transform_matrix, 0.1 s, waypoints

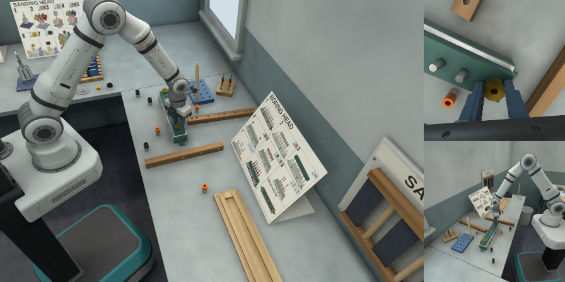R 520 -127 90, 0 0 -100, 7 -100 0, 27. Base. Camera -95 -858 1019, 51 45 -73, 69 -72 4
matrix: 0.998 0.069 -0.002 0.520 0.069 -0.998 0.004 -0.127 -0.002 -0.004 -1.000 0.090; gripper: 0.027
base: 0.000 0.000 0.000

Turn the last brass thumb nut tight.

matrix: 0.999 -0.047 -0.001 0.521 -0.047 -0.999 0.004 -0.126 -0.002 -0.004 -1.000 0.091; gripper: 0.037
base: -0.001 0.000 0.000
